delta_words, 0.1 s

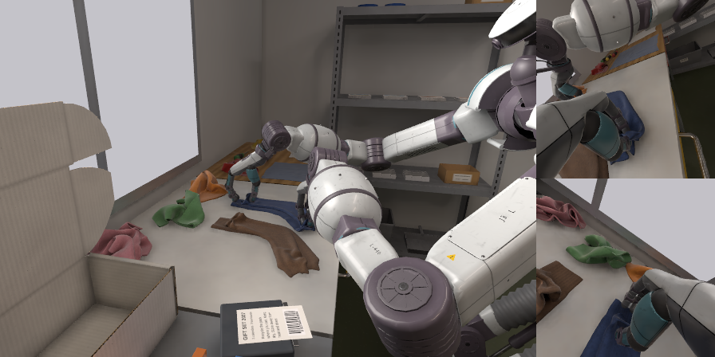R -83 443 1132, 2 100 -1, -97 2 23, 41, tips 21 27 153, 30 89 154, 6 89 155. L 135 452 953, -1 100 3, 32 3 -95, 0, tips 21 -52 151, 29 -71 153, 6 -70 153. Base. Camera 1273, 0 31 95, 100 -1 0

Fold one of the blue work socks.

R down 8 open 1t500499500i500500500m500500500 L down 3 tipaway 0t503482493i501515494m500505498 B500500500
